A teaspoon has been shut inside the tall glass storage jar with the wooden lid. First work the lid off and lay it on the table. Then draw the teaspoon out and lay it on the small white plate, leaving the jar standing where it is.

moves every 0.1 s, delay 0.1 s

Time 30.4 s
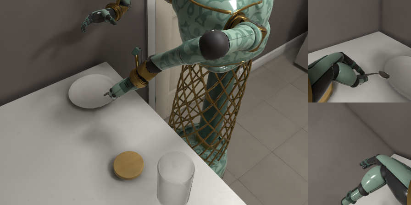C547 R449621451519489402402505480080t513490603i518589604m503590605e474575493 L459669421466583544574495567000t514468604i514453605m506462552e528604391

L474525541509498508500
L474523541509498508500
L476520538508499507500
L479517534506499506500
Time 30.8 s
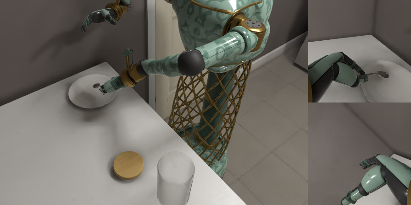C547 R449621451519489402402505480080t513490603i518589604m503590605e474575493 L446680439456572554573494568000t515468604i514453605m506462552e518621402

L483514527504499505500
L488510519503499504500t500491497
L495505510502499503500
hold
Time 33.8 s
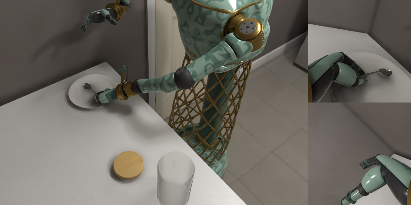C547 R449621451519489402402505480080t513490603i518589604m503590605e474575493 L437699447444556561571494570000t514468604i514452605m506462552e520645415

hold
hold
Lt500496499i500504499
Lt501500500i500501500
Lt500502500i500499500
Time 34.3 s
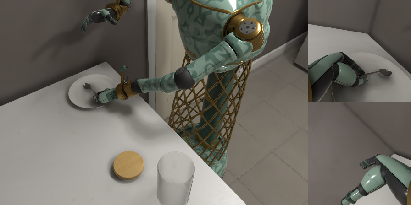C547 R449621451519489402402505480080t513490603i518589604m503590605e474575493 L438698447444556561571494570000t513468604i514452605m506462552e520645414

Lt500503500i500497500
Lt500504500i500496500
Lt500509500i500491500m500500502
Lt499517500i499484500m500503504
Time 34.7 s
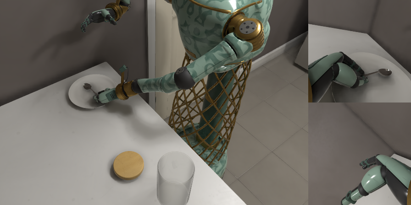C547 R449621451519489402402505480080t513490603i518589604m503590605e474575493 L438698447444556561571494570003t513471604i514450605m506462552e520645414

Lt499522500i499478500m500502506
Li499483500m500501506
Lt500511500m500500505
Lm500499504
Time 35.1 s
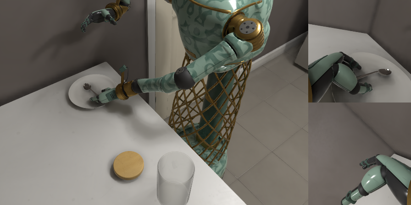C547 R449621451519489402402505480080t513490603i518589604m503590605e474575493 L438698447444556561571494570034t512492605i513427605m506464559e520645414

hold
hold
hold
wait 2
L502494499
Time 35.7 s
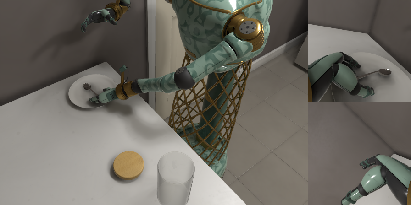C547 R449621451519489402402505480080t513490603i518589604m503590605e474575493 L438698447444556561571494570039t513496605i513426605m506463562e520645414

L504485497
L508476492e501486478
L513470487e504480470
L519467481
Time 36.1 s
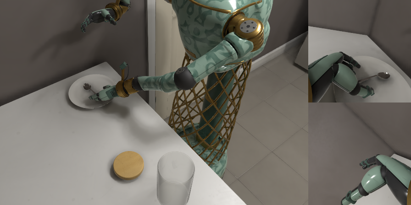C547 R449621451519489402402505480080t513490603i518589604m503590605e474575493 L439691445444556561571494570039t513496605i513426605m506463562e521639405

L524468476
L525470475
L524472476
L520477480
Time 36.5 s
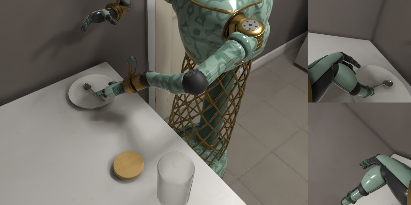C547 R449621451519489402402505480080t513490603i518589604m503590605e474575493 L449677434444556561571494570039t513496605i513426605m506463562e528627390

L515482485
L510489490
hold
L502499499
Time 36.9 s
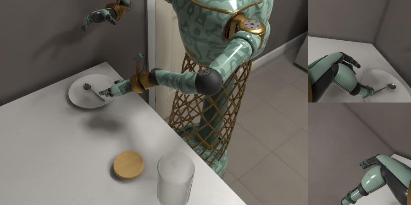C547 R449621451519489402402505480080t513490603i518589604m503590605e474575493 L454670428444556561571494570039t513496605i513426605m506463562e533622385

hold
hold
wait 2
L501501500
hold
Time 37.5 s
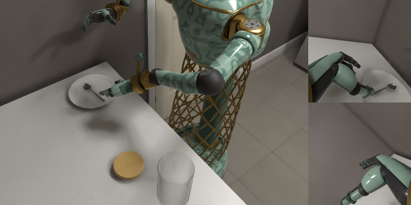C547 R449621451519489402402505480080t513490603i518589604m503590605e474575493 L454671428444556561571494570039t513496605i513426605m506463562e533622385

hold
hold
hold
hold
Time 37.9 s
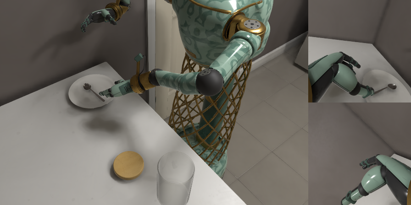C547 R449621451519489402402505480080t513490603i518589604m503590605e474575493 L454671428444556561571494570039t513496605i513426605m506463562e532622385

hold
hold
hold
hold
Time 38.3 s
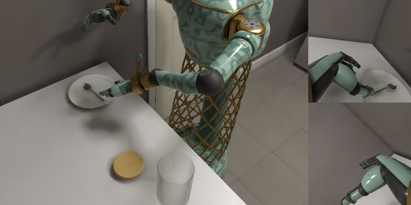C547 R449621451519489402402505480080t513490603i518589604m503590605e474575493 L454671428444556561571494570039t513496605i513426605m506463562e532622385

done
